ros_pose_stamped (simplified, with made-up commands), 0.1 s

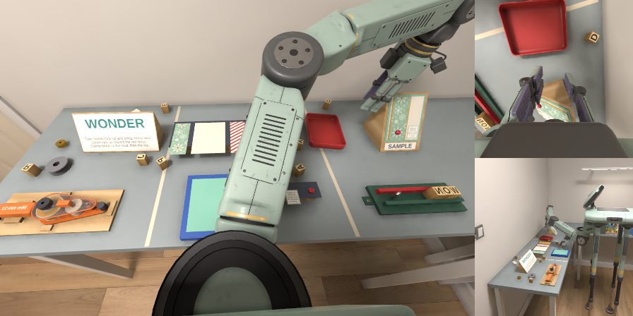R 688 -423 130, 13 8 -99, 95 -29 10, 40. Base. Head -3 52. Camera 231 -4 461, 61 -3 -79, -5 -100 0
pose: {position: {x: 0.6875, y: -0.4232, z: 0.1297}, orientation: {x: 0.798, y: 0.597, z: 0.078, w: 0.007}}
gripper: {position: 0.0398}
base: {forward: 0.0000, left: 0.0000, turn_left: 0.000}
head: {pan: -0.053, tilt: 0.907}

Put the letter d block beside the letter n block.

pose: {position: {x: 0.7467, y: -0.4034, z: 0.1317}, orientation: {x: 0.849, y: 0.521, z: 0.084, w: 0.020}}
head: {pan: -0.055, tilt: 0.905}
